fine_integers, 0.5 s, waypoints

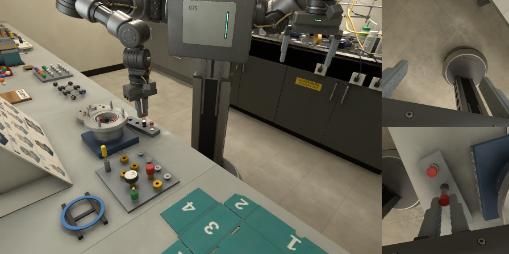R 449 -168 73, 0 0 -100, 83 -57 0, 14. L 424 345 323, 0 0 -100, 0 -100 0, 110. Base. Camera 1168 205 517, -82 -21 -53, -26 96 3
44950,-16779,7272,-27749,-14629,4,1404,42440,34529,32317,31413,11,-6,11000,0,0,0

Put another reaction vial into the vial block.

48680,-18918,17229,-29219,-11569,65,1214,42405,34523,32339,31417,11,-4,11000,-7,0,4
